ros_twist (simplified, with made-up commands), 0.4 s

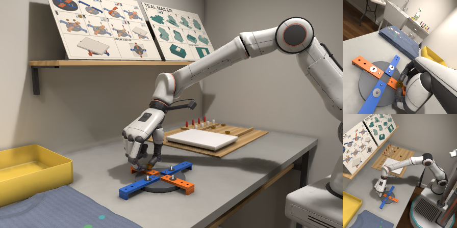R 479 491 27, 0 -1 -100, -23 97 -1, 8, tips 22 45 155, 27 86 157, 9 64 98, -14 59 89, -31 58 80. Base. Camera -263 913 358, 81 -56 -18, -57 -82 0

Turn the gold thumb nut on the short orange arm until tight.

twist: {linear: {x: 0.000, y: 0.000, z: 0.000}, angular: {x: 0.00, y: 0.00, z: 0.00}}
gripper: {position: 0.015}
thumb: {thumb_x: -0.012, thumb_y: -0.027, thumb_z: 0.004}
index: {index_x: 0.002, index_y: 0.026, index_z: 0.005}
middle: {middle_x: 0.000, middle_y: 0.000, middle_z: 0.000}
ring: {ring_x: 0.000, ring_y: 0.000, ring_z: 0.000}
little: {little_x: 0.000, little_y: 0.000, little_z: 0.000}
cmd_vel: {linear: {x: 0.000, y: 0.000}, angular: {z: 0.000}}
